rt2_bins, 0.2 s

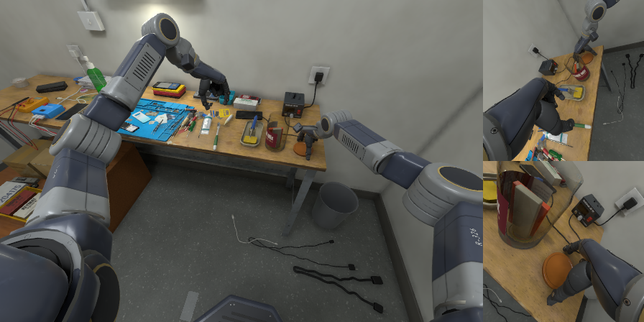R 740 -111 14, 0 0 -100, 96 26 0, 96, tips 15 -13 123, 23 104 125, 6 106 125, -10 40 66, -21 39 60. L 647 225 227, 0 0 -100, -65 76 0, 30, tips 15 -16 124, 15 -78 126, 7 -44 74, -10 -40 66, -21 -39 60. Camera 113 18 548, 67 15 -73, 22 -98 0

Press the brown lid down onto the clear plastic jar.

0 128 128 128 128 128 128 0 128 131 129 128 123 128 128 124 128 128 128 128 128 128 128 128 128 128 128 128 128 176 128 128 128 128 128 128 128 128 128 128 128 128 128 128 128
